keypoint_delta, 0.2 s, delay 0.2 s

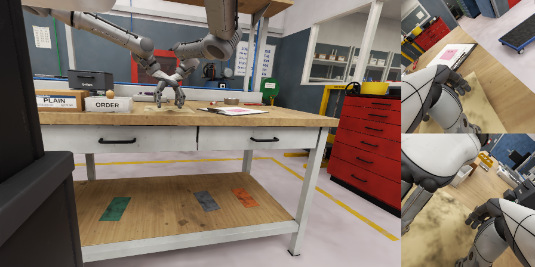R -161 91 944, -2 100 -1, -97 -2 -25, 71, tips 11 7 134, 25 94 135, 6 95 135, -11 95 131. L -130 90 819, 2 100 0, -97 2 -25, 71, tips 12 -8 134, 25 -94 136, 6 -94 135, -11 -95 132. Camera 967, 1 25 97, 100 -6 0

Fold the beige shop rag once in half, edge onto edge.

R500513500505500501496500499t500500500i500500500m500500500r500500500 L500513500495499499504499501t500500500i500500500m500500500r500500500
